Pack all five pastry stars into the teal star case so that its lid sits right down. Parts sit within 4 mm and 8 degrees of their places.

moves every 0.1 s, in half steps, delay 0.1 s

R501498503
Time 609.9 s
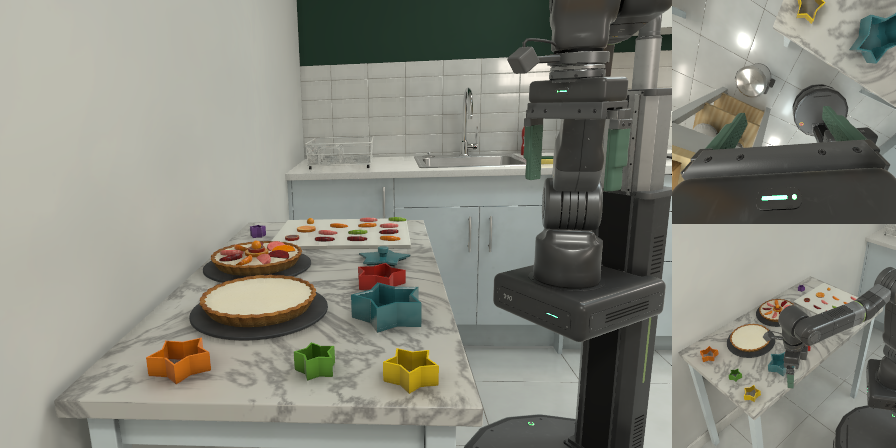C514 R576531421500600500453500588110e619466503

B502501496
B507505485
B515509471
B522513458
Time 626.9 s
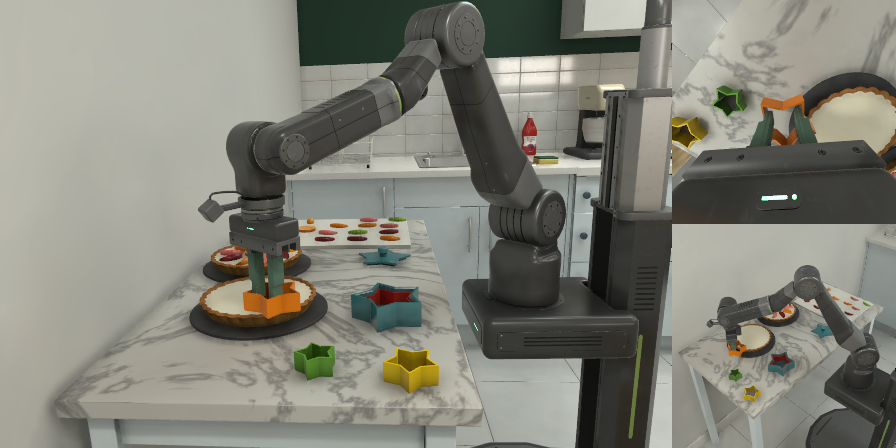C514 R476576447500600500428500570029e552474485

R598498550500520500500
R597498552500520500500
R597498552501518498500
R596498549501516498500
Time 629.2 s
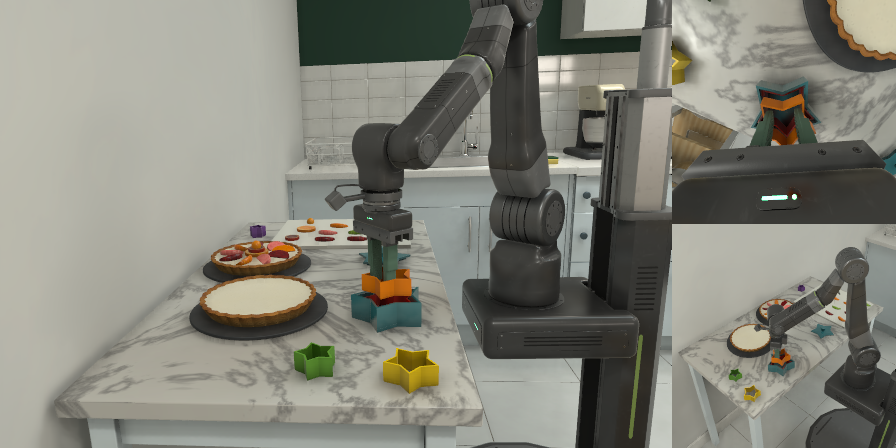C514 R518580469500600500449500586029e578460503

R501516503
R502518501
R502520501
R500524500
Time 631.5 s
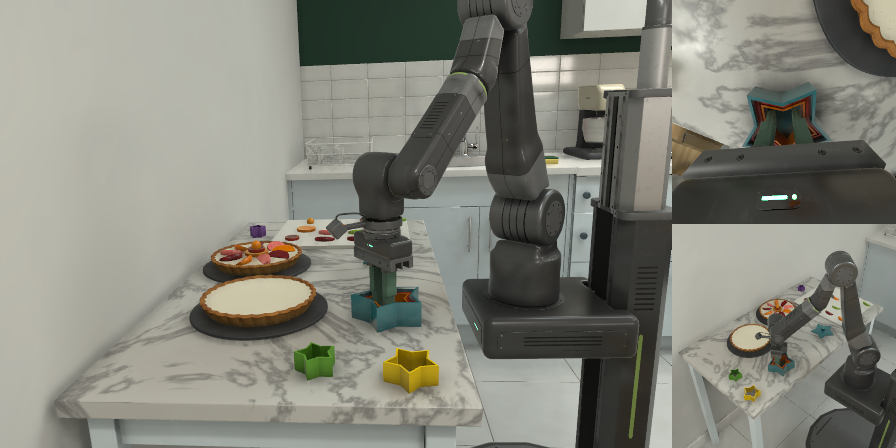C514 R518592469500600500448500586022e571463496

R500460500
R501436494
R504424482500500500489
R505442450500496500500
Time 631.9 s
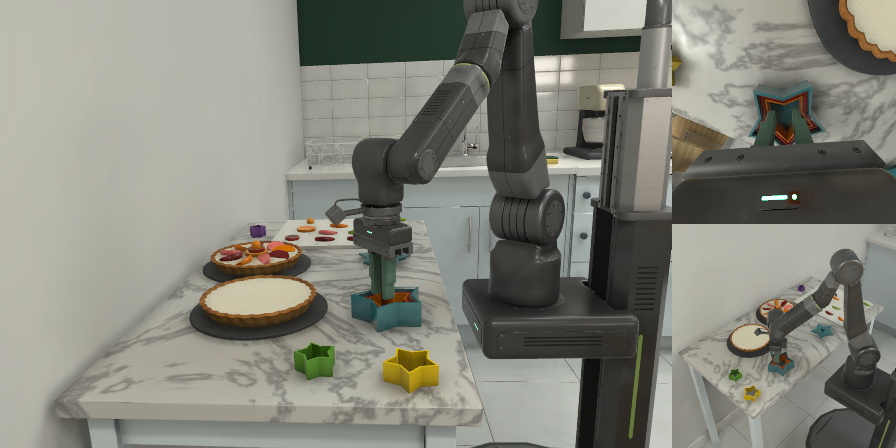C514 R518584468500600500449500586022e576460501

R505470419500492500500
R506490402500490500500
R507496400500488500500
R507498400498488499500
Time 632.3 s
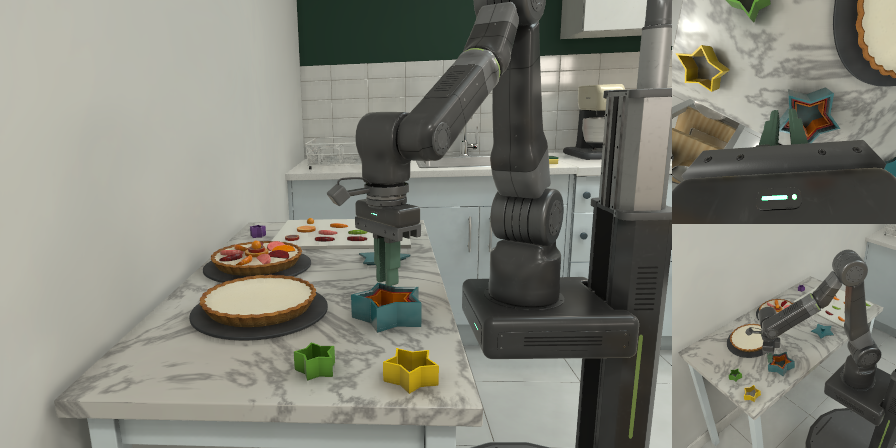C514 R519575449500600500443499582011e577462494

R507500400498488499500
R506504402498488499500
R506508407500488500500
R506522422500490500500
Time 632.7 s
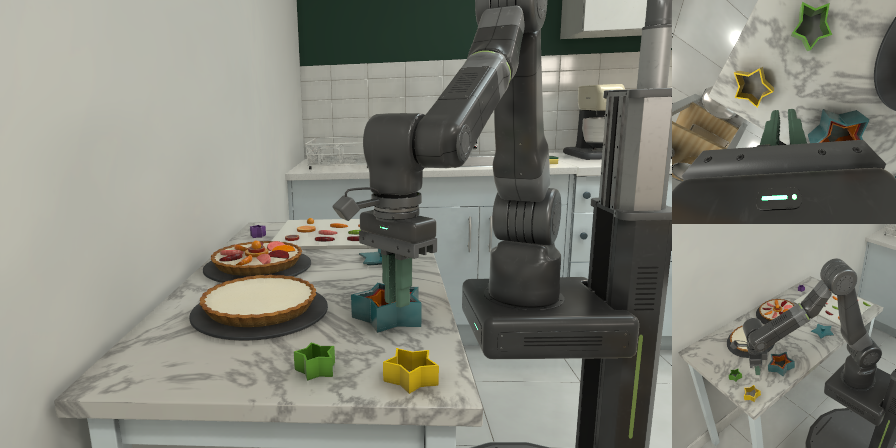C514 R521575430500600500437500578011e575465484

R504534441498494499500
R502534466
R503526488497498501500
R502514501
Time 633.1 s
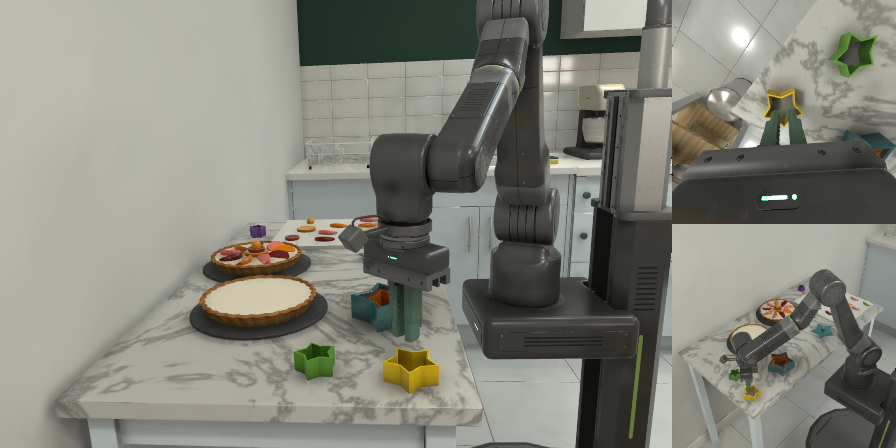C514 R521582416500600501433500574011e572471474

hold
R499500502500500500500
hold
hold
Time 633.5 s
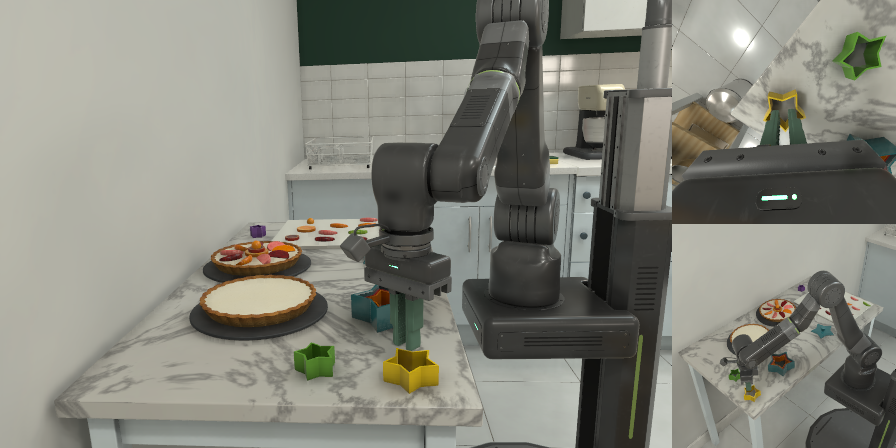C514 R522584416500600500432500574011e572472473

hold
R502514501
R502530501
R500536500
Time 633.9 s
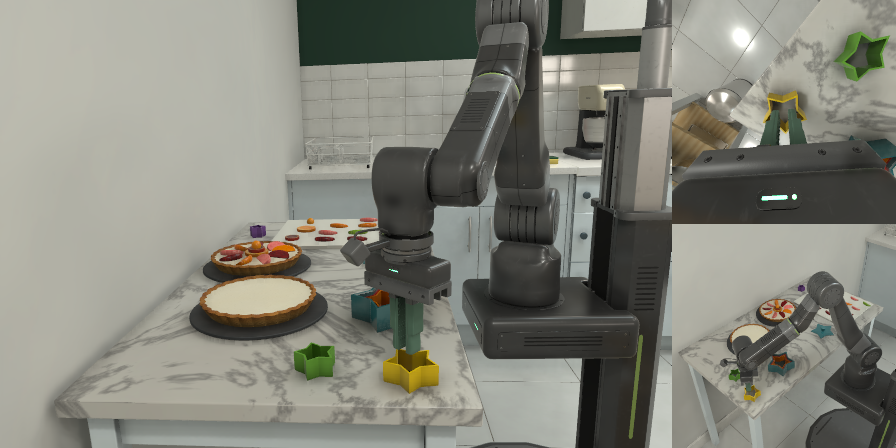C514 R522586416500600500432500574011e571472472

R500532500
R501522503
R501512503500502500512
R501504503
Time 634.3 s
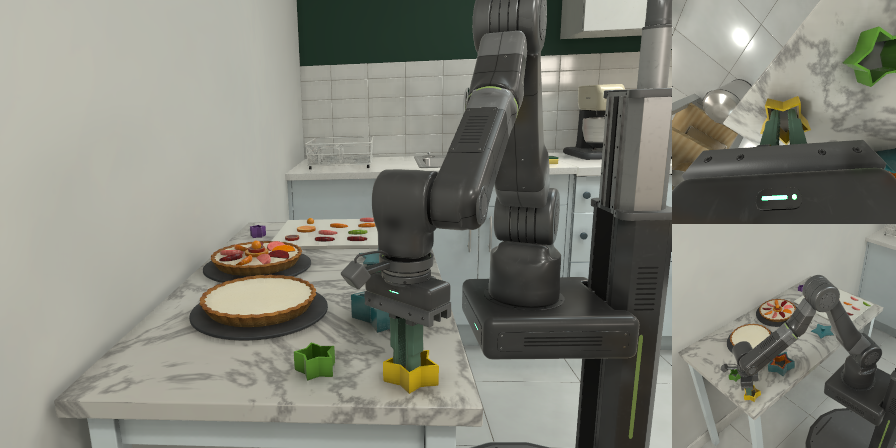C514 R522592415500600500433500574011e570475469

hold
hold
hold
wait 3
R502478501
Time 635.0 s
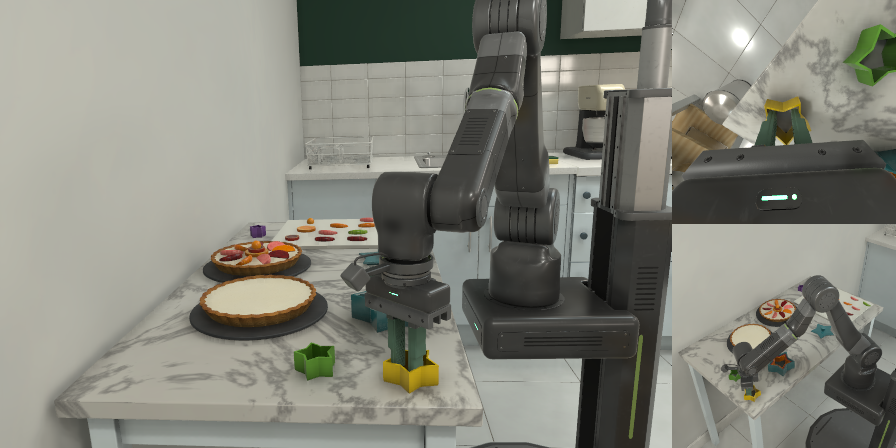C514 R522593416500600500433500574021e569475468

R500456504
R499436526500502500500
R497430551500504500500
R497446580500508500500
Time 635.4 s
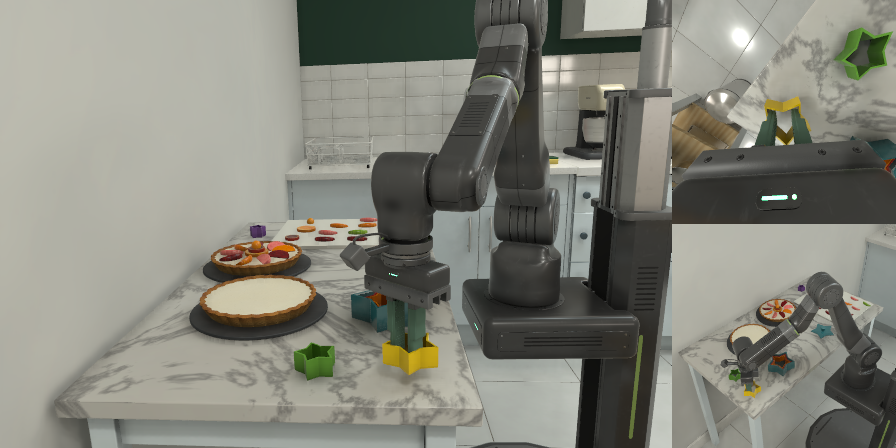C514 R521582419500600500434500575021e573469477

R496470597500510500500
R496488608500512500500
R495496609500514500500
R495500609500512500500
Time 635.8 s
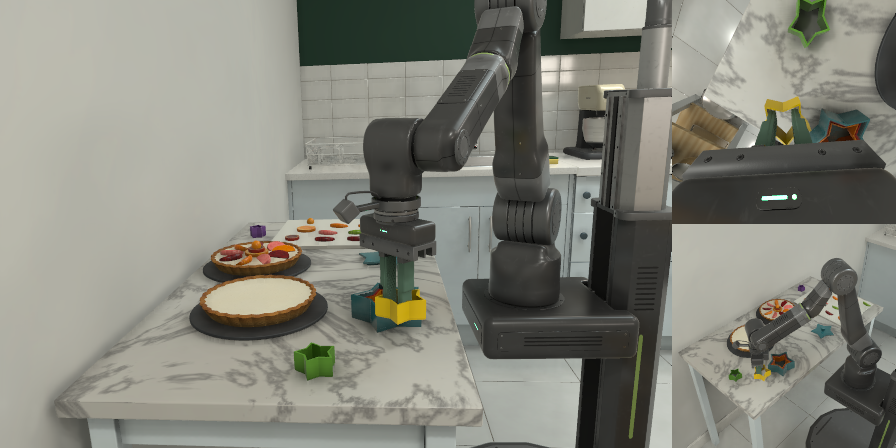C514 R520577438500600500439500579021e576464489

R496500608502512501500
R496502599502510501500
R497506586500508500500
R497512560
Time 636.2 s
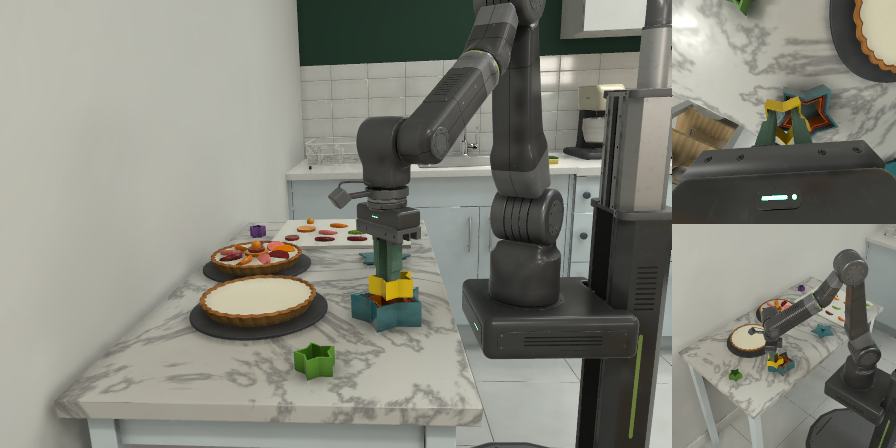C514 R519577461500600500447500585021e579460501

R500514535
R501510513
R500504504
hold
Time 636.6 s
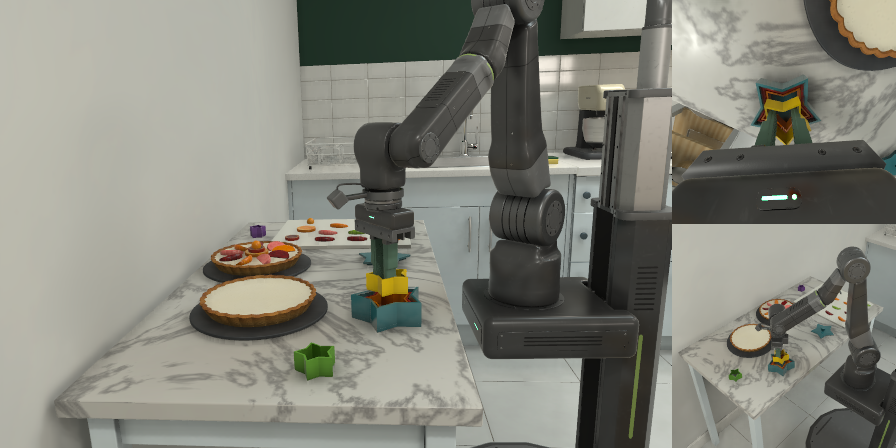C514 R519580469500600499448500585021e579459504

hold
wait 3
R500506500500502500500
R500512500
R501516503
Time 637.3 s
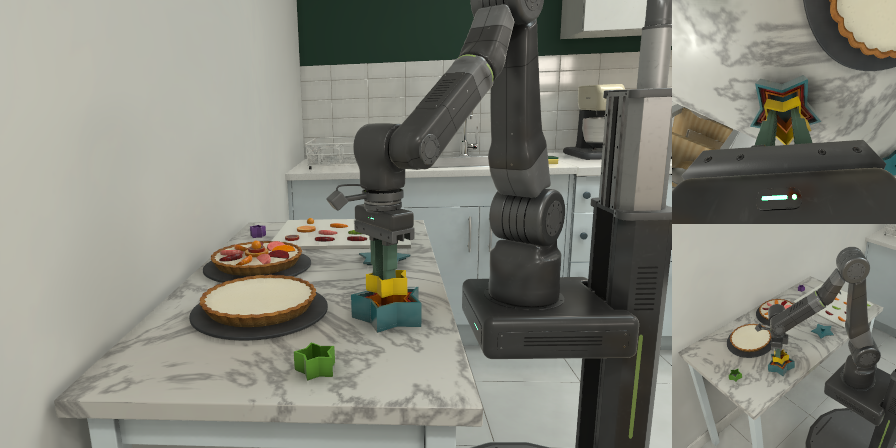C514 R519580469500600500449500586021e578459503

R501518503
R501520503
R502524501
R502530501
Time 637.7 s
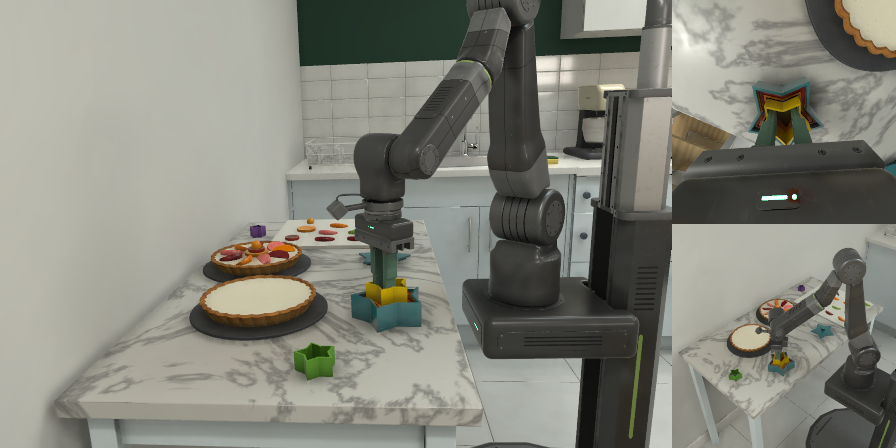C514 R519585469500600500449500586021e576460501

R500532500
R499524502
R501512503
R501504503
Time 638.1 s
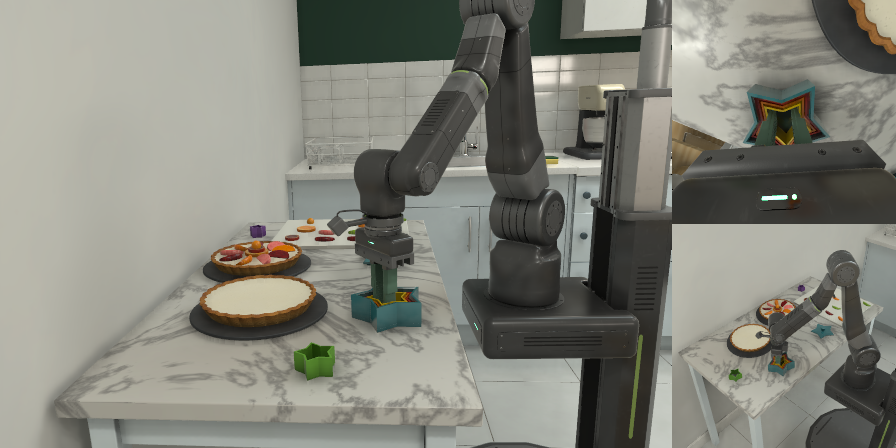C514 R519591469500600500449500586021e572462497

hold
R502500501500500500490
R502500501500500500490
R501500503500500500490
hold
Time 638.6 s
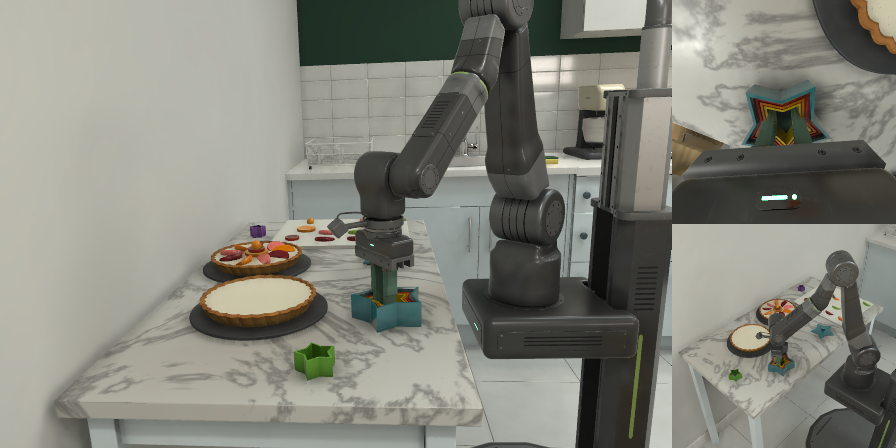C514 R519591469500600500449500586020e572462497

R502500501500500500503
hold
hold
hold
hold
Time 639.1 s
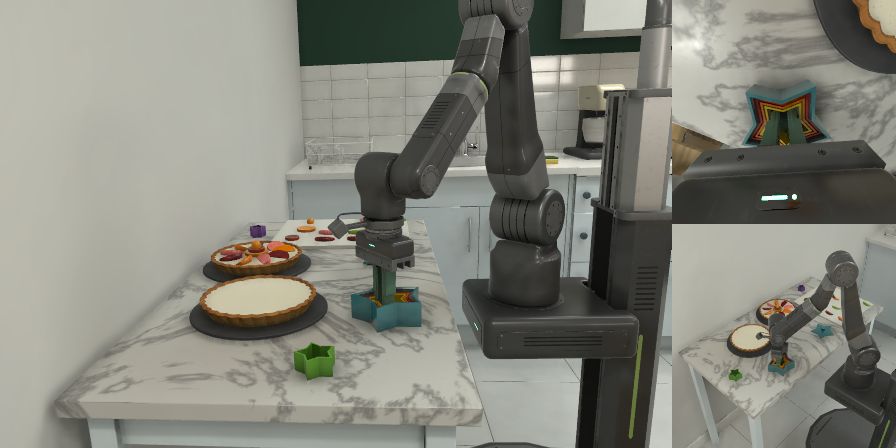C514 R519592469500600500449500586013e572462497

hold
hold
R499482502
R500460500
R497436497
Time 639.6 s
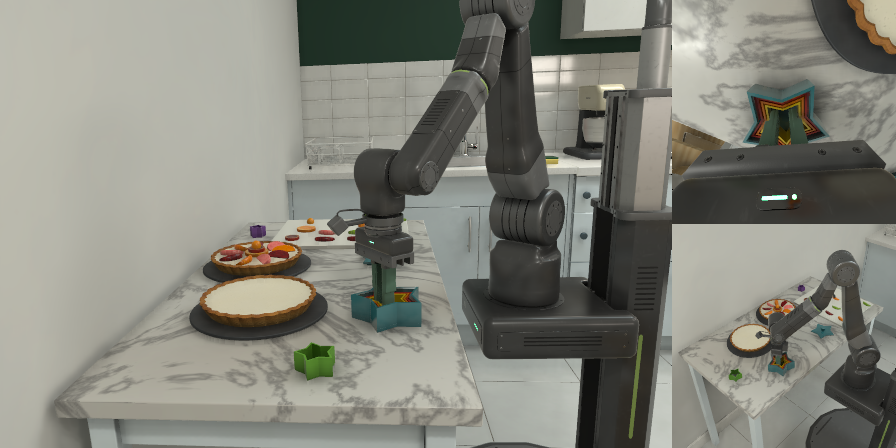C514 R519589469500600500449500586013e573462498

R489424484500500500493
R473442457
R454470431
R444490418
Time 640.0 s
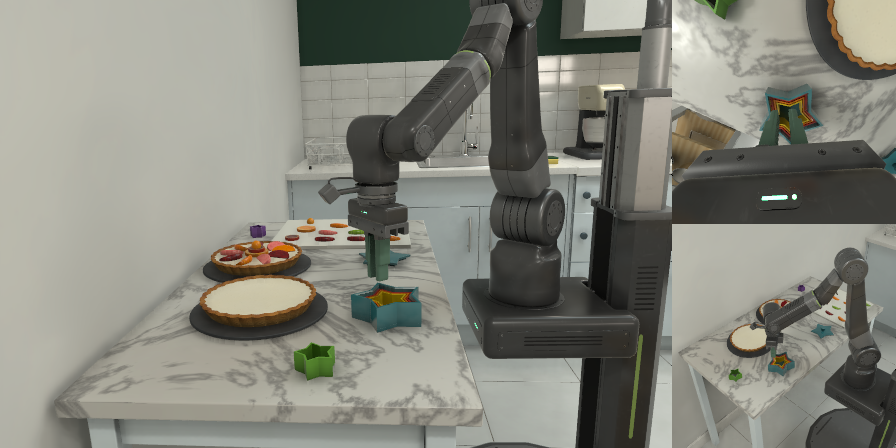C514 R514576463500600500449500586013e578460502

R445498417
R445500417497498501500
R447500417
R446502419
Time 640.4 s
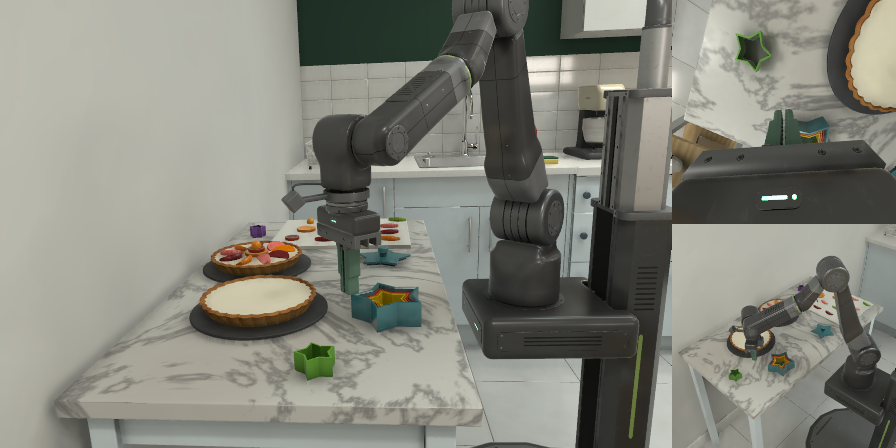C514 R502575444500600500448500585003e567466489

R447506422
R457522435500498500500
R467534450
R482534472
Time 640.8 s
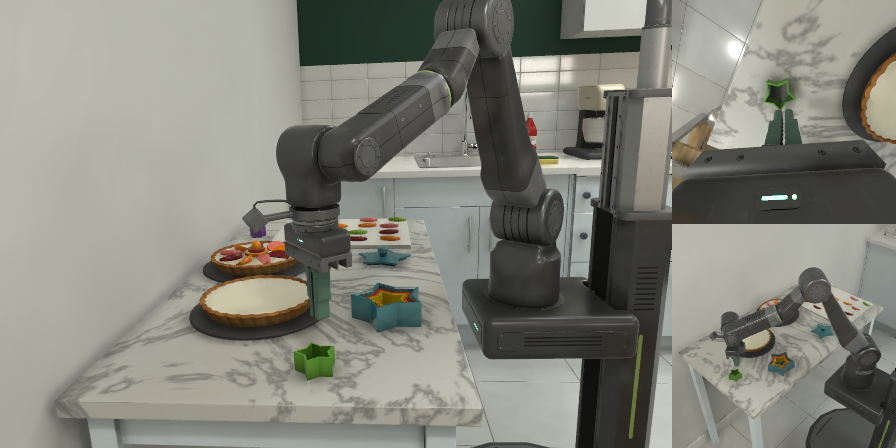C514 R491579428501600501447500585003e558475477

R495526491
R500512500
hold
hold
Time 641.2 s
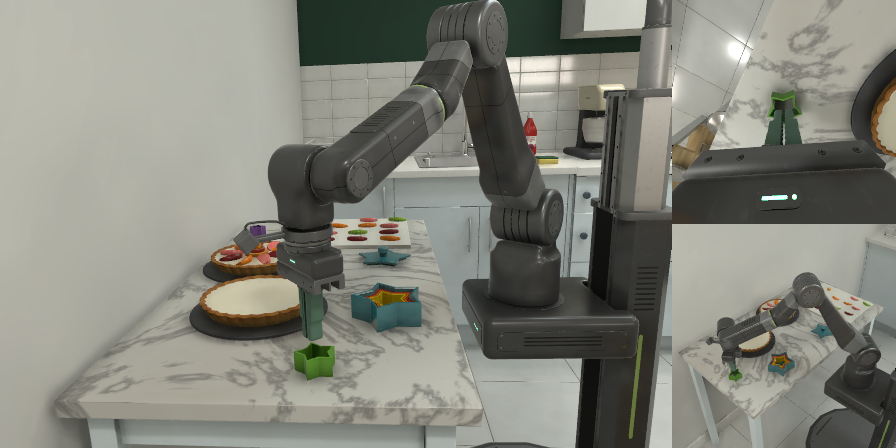C514 R489584425500600500447500585003e554479472

hold
hold
hold
R504498502
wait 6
R501514503
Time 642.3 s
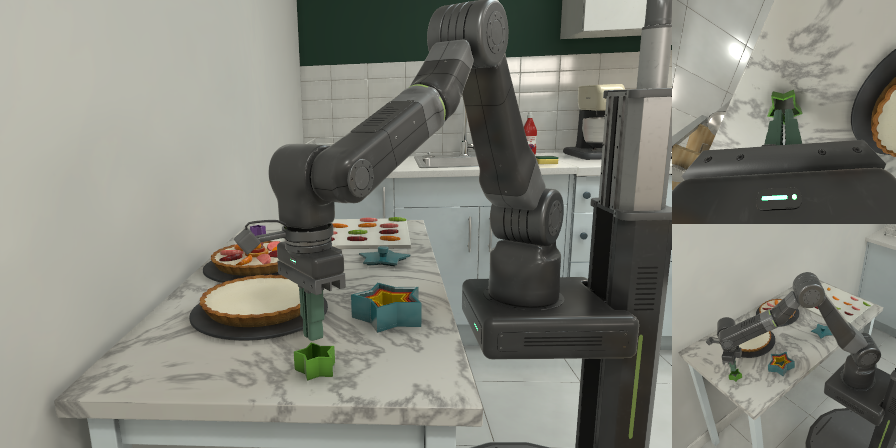C514 R490584425500600500447500585003e554479473

R501530503
R501536503
R501534503
R502524501
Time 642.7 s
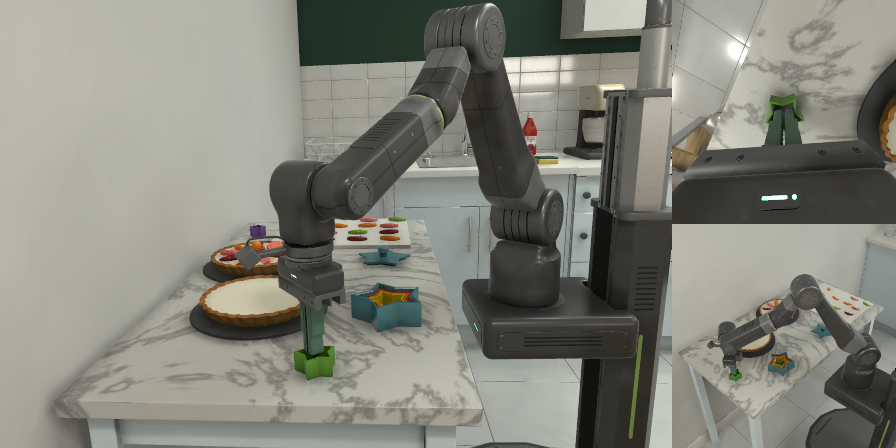C514 R489591425500600500447500585003e552481470

R502512501499502502512
hold
R501498503500500500500
hold
